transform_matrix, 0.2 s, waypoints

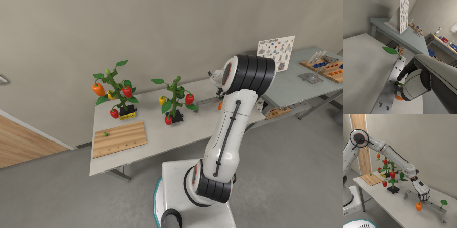R 648 -321 132, 9 -2 -100, 22 -97 4, 7, tips 22 47 176, 22 87 178, 9 62 105, -14 57 94, -30 55 84. Base. Camera 16 148 802, 60 -6 -80, -9 -100 0
matrix: 0.971 0.220 0.094 0.648 0.222 -0.975 -0.022 -0.321 0.087 0.042 -0.995 0.132; gripper: 0.007; thumb: 0.022 0.047 0.176; index: 0.022 0.087 0.178; middle: 0.009 0.062 0.105; ring: -0.014 0.057 0.094; little: -0.030 0.055 0.084
base: 0.000 0.000 0.000

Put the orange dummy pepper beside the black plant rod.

matrix: 0.971 0.220 0.094 0.648 0.223 -0.975 -0.022 -0.321 0.087 0.042 -0.995 0.132; gripper: 0.000; thumb: 0.022 0.052 0.175; index: 0.023 0.082 0.177; middle: 0.009 0.062 0.102; ring: -0.014 0.057 0.091; little: -0.030 0.055 0.083
